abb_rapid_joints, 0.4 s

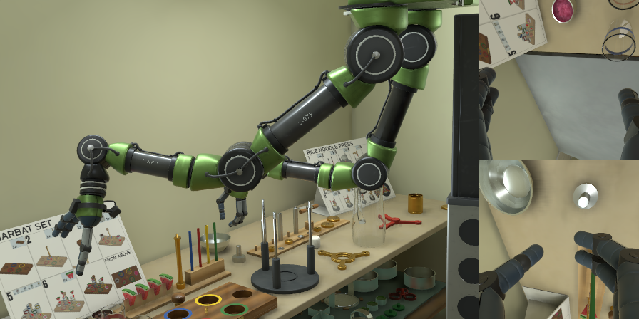R joints -7 13 85 -20 -45 -149, 677 -175 154, 29 3 -96, -93 26 -28, 33, tips 0 -26 145, 12 24 147, -12 24 147. L joints 20 45 58 -27 -101 -46, 728 506 275, 47 14 -87, -80 49 -35, 126, tips 0 75 145, 12 -74 147, -12 -74 147. Torso joints 752. Base. Camera -258 1519 744, 45 -87 -20, -89 -45 -5
T_ROB_R: MoveAbsJ [-7.0,13.1,85.2,-20.1,-44.8,-148.6], vmax, fine, tool0;
T_ROB_R: g_MoveTo 32.9;
T_ROB_R: Set_thumb [0.0,-25.6,145.4];
T_ROB_R: Set_index [11.5,24.4,147.0];
T_ROB_R: Set_middle [-11.5,24.3,146.9];
T_ROB_L: MoveAbsJ [20.1,45.2,57.8,-27.3,-101.4,-46.4], vmax, fine, tool0;
T_ROB_L: g_MoveTo 126.1;
T_ROB_L: Set_thumb [0.0,75.2,145.4];
T_ROB_L: Set_index [11.5,-74.1,146.5];
T_ROB_L: Set_middle [-11.5,-74.1,146.5];
Set_torso [752.4];
Set_base [0.0,0.0,0.0];

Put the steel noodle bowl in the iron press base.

T_ROB_R: MoveAbsJ [-4.5,16.0,79.3,-23.5,-40.4,-148.5], vmax, fine, tool0;
T_ROB_R: g_MoveTo 25.4;
T_ROB_R: Set_thumb [0.0,-23.4,145.4];
T_ROB_R: Set_index [11.5,21.2,146.9];
T_ROB_R: Set_middle [-11.5,21.7,146.7];
T_ROB_L: MoveAbsJ [20.1,45.2,57.7,-27.3,-101.4,-46.4], vmax, fine, tool0;
Set_base [0.1,0.1,0.0];
